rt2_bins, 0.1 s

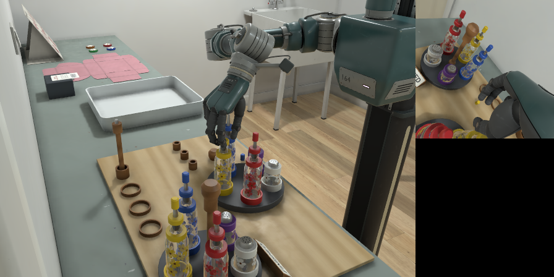R 551 75 217, -1 0 -100, 93 36 -1, 29, tips 15 25 124, 24 69 126, 6 69 125, -10 41 64, -21 39 59. Base. Camera 930 747 621, -39 -79 -47, -90 44 0

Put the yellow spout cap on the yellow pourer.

0 140 126 116 128 127 133 176 128 128 128 128 128 128 128 128 128 128 128 128 128 128 128 128 128 128
